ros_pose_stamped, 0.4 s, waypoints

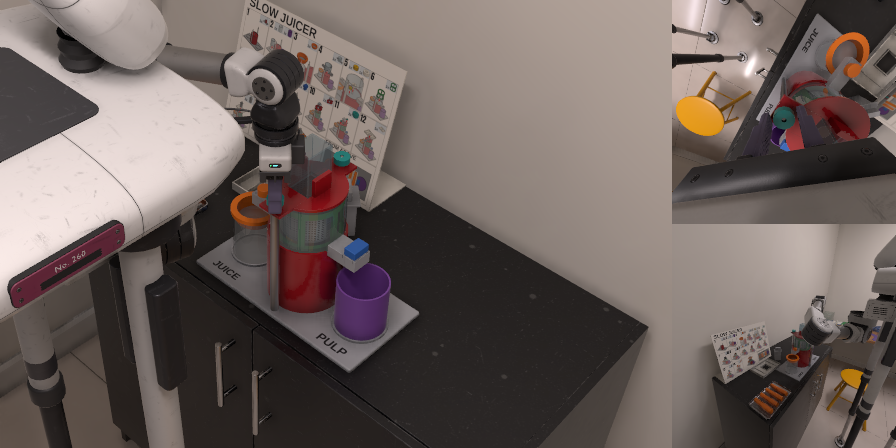R 485 -1 266, 0 0 -100, 71 70 0, 35. Base. Camera -380 -844 1267, 58 48 -66, 67 -74 5
pose: {position: {x: 0.4853, y: -0.0012, z: 0.2657}, orientation: {x: 0.387, y: 0.922, z: -0.001, w: 0.001}}
gripper: {position: 0.0353}
base: {forward: 0.0000, left: 0.0000, turn_left: 0.000}

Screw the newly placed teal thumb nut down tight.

pose: {position: {x: 0.4856, y: -0.0008, z: 0.2656}, orientation: {x: 0.129, y: 0.992, z: -0.001, w: 0.001}}
base: {forward: -0.0001, left: 0.0001, turn_left: 0.000}
